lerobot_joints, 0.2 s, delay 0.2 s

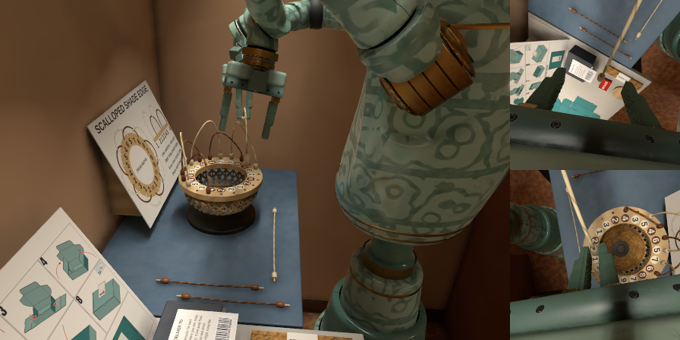R joints 95 40 -97 108 128 -75 -22, 405 -75 316, -12 42 -90, 96 27 0, 11. L joints 138 16 -128 127 134 -81 48, 332 139 365, 10 30 -95, -89 -40 -22, 76. Torso joints 450. Base. Camera 102 841 651, 25 -85 -46, -96 -29 3
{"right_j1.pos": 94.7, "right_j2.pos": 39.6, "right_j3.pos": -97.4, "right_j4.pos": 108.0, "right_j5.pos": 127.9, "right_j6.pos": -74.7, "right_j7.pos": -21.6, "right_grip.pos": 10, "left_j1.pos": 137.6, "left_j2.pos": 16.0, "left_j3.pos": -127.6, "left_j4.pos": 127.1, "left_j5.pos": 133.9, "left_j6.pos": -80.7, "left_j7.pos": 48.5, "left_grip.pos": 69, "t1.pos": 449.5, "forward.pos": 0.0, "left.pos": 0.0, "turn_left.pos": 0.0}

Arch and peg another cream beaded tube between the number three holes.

{"right_j1.pos": 94.7, "right_j2.pos": 39.6, "right_j3.pos": -97.4, "right_j4.pos": 108.0, "right_j5.pos": 127.9, "right_j6.pos": -74.7, "right_j7.pos": -21.6, "right_grip.pos": 0, "left_j1.pos": 136.6, "left_j2.pos": 13.8, "left_j3.pos": -129.8, "left_j4.pos": 128.7, "left_j5.pos": 133.3, "left_j6.pos": -79.7, "left_j7.pos": 52.4, "left_grip.pos": 31, "t1.pos": 449.5, "forward.pos": 0.0, "left.pos": 0.2, "turn_left.pos": 0.0}
